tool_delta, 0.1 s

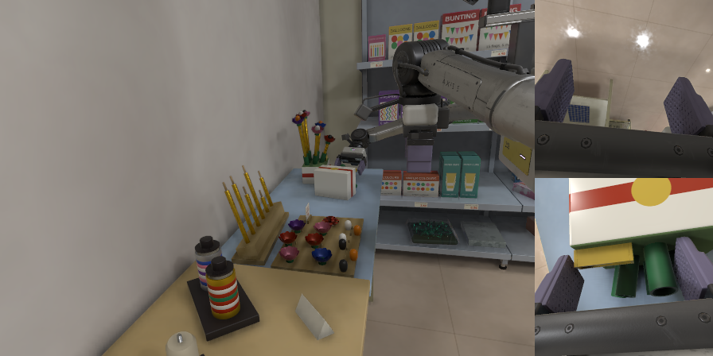R 303 427 1372, -48 57 -67, -82 -2 57, 94. L 268 184 621, 0 100 0, 34 0 94, 94. Base. Camera 525, -3 30 95, 100 9 0

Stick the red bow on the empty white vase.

R499500477501500501497 L500500500 B500500500
